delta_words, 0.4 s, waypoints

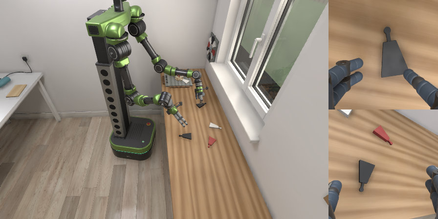R 142 937 897, 61 71 -35, 14 -53 -84, 126, tips 0 -75 146, 12 74 147, -12 74 147. L 336 1042 1271, 13 99 -2, 18 -5 -98, 62, tips 0 40 146, 12 -39 147, -12 -39 146. Base. Camera 1092, 1 67 74, 100 -1 0

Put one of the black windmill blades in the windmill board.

R right 0i500500500m500500500 L right 7 down 2 near 29 ccw 13 tipleft 8 open 1t500500500i500500500m500500500 B500500500
